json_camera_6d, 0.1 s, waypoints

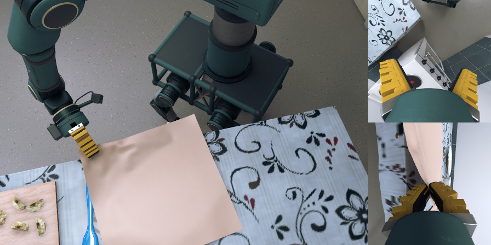R -228 72 842, 56 83 3, 22 -12 -97, 0. L 549 -228 584, 1 43 90, 54 -76 36, 87. Camera 839, -1 -43 -90
{"right": {"position": [-0.228, 0.072, 0.842], "rotation": [0.799, -0.546, 0.252, 0.225, -0.118, -0.967], "gripper": 0.000}, "left": {"position": [0.549, -0.228, 0.584], "rotation": [-0.845, -0.478, 0.240, 0.535, -0.764, 0.360], "gripper": 0.087}}

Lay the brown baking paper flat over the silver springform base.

{"right": {"position": [-0.227, 0.071, 0.843], "rotation": [0.799, -0.545, 0.253, 0.225, -0.118, -0.967], "gripper": 0.000}, "left": {"position": [0.549, -0.228, 0.585], "rotation": [-0.845, -0.478, 0.240, 0.535, -0.764, 0.360], "gripper": 0.087}}
